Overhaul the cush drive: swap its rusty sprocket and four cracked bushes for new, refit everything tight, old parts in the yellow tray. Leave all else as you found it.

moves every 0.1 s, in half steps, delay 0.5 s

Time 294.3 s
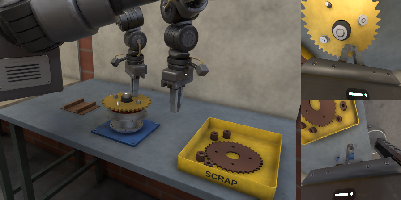C522 R521578421500600500441500419016e536483368 L487589479500600500474500596016e450481513

L500500500500622500500e500498500
L500500500500622500500e500498500
L500500500500622500500e499502502
L500500500500622500500
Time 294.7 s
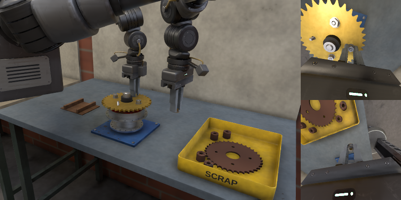C522 R521578421500600500441500419016e536483367 L487589479500600500557500582016e450480513

L500500500500620500500
L500500500500612500510
L500500500500574500500
hold
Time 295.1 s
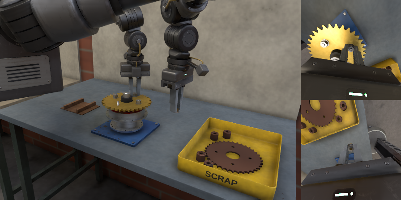C522 R521578421500600500441500419016e536483367 L487589479500600500600500509016e450481513

L500498500500504500500
L500498500500492500500
L500500500500452500500
L500500500500410500500
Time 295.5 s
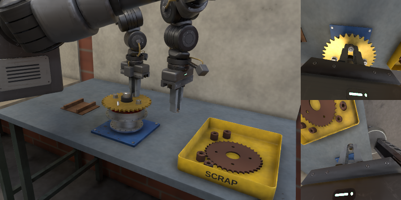C522 R521578421500600500441500419016e536483367 L487589479500600500572500431016e450478510

L499500502500390500500
L499500502500386500500
L498500499500384500500
L498500499500384500500
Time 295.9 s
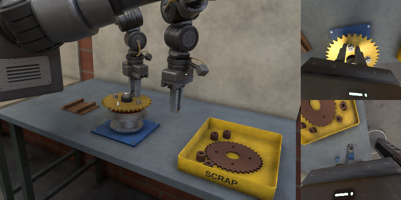C522 R521578421500600500441500419016e536484367 L487589479500600500564500423026e450477510

L500500500500384500500
L500500500500384500500
L500500500500384500500
L500500500500384500500
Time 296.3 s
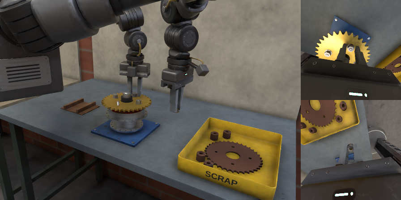C522 R521578421500600500441500419016e536484367 L487589479500600500599500485026e450482514

L500500500502384501500
L498500499502384501500e501520507
L498500499500384500500
L500500500500384500500e501510503
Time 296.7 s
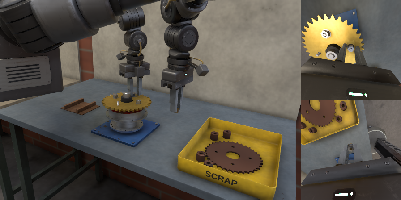C522 R521578421500600500441500419016e536484367 L487589479500600500577500563026e450488518

L500502500500386500500e501500498
L500500500500386500500
L500500500500384500500e501500498
L500498500500384500500
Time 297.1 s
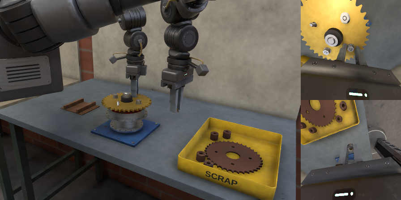C522 R521578421500600500441500419016e536483367 L487589479500600500505500600026e450494521

L498500499502384501500e502494495
L498500499500392500474e502498496
L500500500500430500500
hold
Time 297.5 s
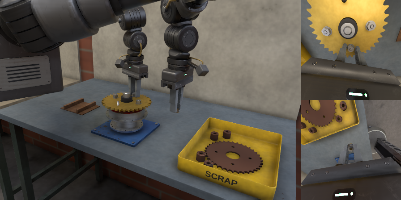C522 R521578421500600500441500419016e536484367 L487589479500600500429500570026e450496522

hold
L500500500500508500500
L500500500500542500500
L500500500500582500500
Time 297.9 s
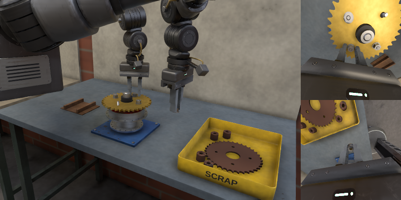C522 R521578421500600500441500419016e536483368 L487589479500600500400500496026e451495521

L500500500500604500500e501476487
L500500500500606500500
L500500500500606500500
L500500500500606500500e500472485
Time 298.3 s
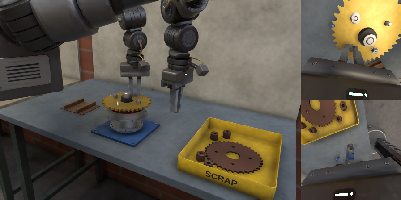C522 R521578421500600500441500419016e536483368 L487589479500600500401500486016e450496522

L500500500500606500500
L500500500500606500500
L500500500500606500500
L500500500500608500500
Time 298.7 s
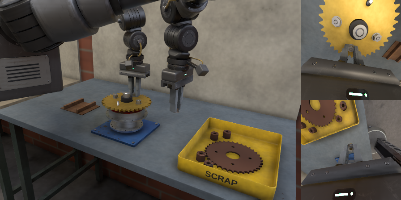C522 R521578421500600500441500419016e536483368 L487589479500600500413500550016e450491520

L500500500500608500500e500474480
L500500500500606500500
L500500500500606500500e500488491
L500500500500602500500
